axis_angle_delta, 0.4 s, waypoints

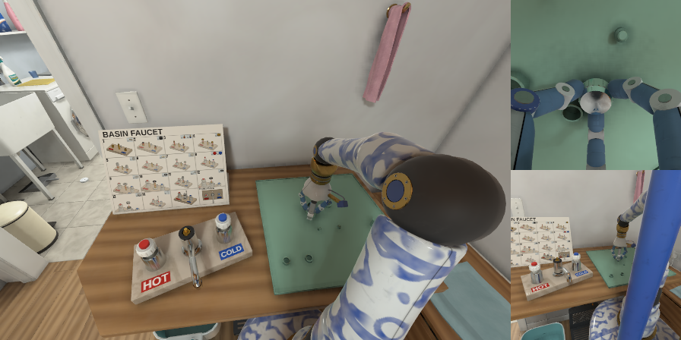R 437 -118 31, -1 0 -100, 2 100 0, 28, tips 0 -22 146, 19 11 146, -19 11 147. Base. Camera 26 139 571, 77 -11 -62, -14 -99 0

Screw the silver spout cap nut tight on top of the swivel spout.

position: -1.3 6.3 4.2; rotation: 0.00 -0.02 1.00 5.9; gripper: 1.3; thumb: 0.0 1.2 -0.5; index: -1.3 -0.7 -0.6; middle: 1.5 -1.0 -0.8
base: 0.0 0.0 0.0
